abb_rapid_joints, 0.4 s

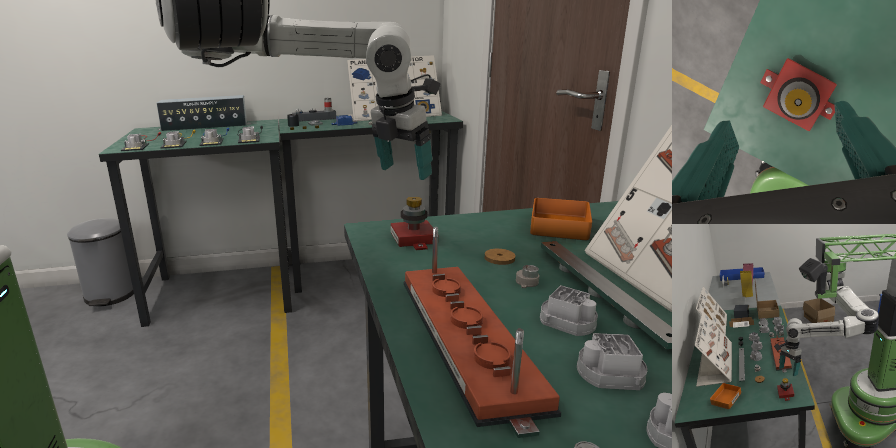R joints -105 85 98 116 -68 -77 128, 623 320 152, 18 20 -96, 63 -78 -4, 84. Torso joints 453. Base. Camera 408 -632 411, 7 93 -36, 99 -9 -4
MoveAbsJ [-105.3,85.1,98.0,116.1,-68.4,-77.4,127.7], vmax, fine, tool0;
g_MoveTo 83.5;
Set_torso [453.2];
Set_base [0.0,0.0,0.0];

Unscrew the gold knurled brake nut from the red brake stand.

MoveAbsJ [-97.9,83.3,102.0,101.4,-79.6,-78.7,154.3], vmax, fine, tool0;
g_MoveTo 48.0;
